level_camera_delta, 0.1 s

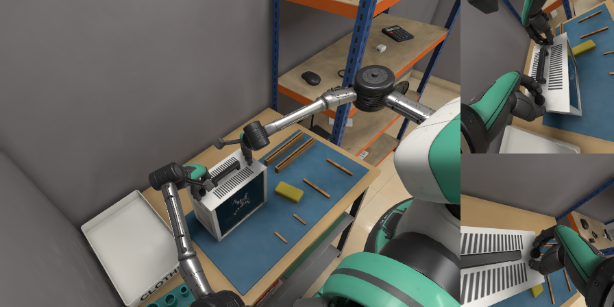R -9 730 674, 0 100 1, -13 -1 99, 30, tips 15 24 125, 23 69 126, 6 69 125, -10 41 62, -21 39 56. L -158 730 543, 1 100 0, -32 0 -95, 30, tips 15 -24 125, 24 -69 126, 6 -69 125, -10 -41 62, -21 -39 57. Base. Camera 957, -7 72 69, 100 10 0

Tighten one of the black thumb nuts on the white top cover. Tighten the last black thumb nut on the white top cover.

R500493501499501499507t501494500i500505500m500505500r500500502l500500501 L500492500500500500507t500505500i500494500m500495500r500501503l500500502 B500500500
